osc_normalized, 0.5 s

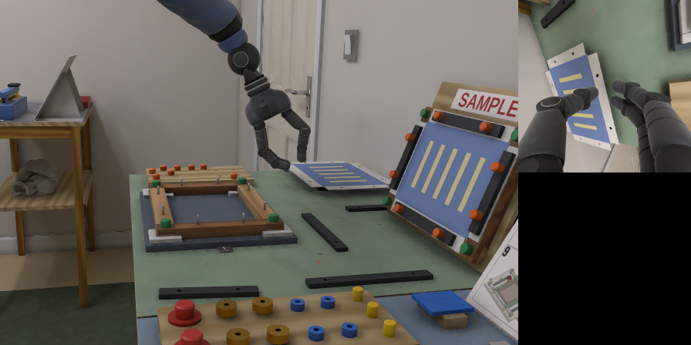R 982 219 70, 46 -7 -88, -88 10 -47, 20, tips 0 -22 177, 15 21 178, -15 21 178. Base. Camera 868 -1082 339, 3 97 -23, 100 -2 3

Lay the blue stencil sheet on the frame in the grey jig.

[0.025, 0.231, -0.040, 0.006, -0.079, 0.472, 0.74, 0.000, 0.000, 0.000, 0.000, 0.000, 0.000, 0.000, 0.000, 0.000, 0.000, 0.000, 0.000]
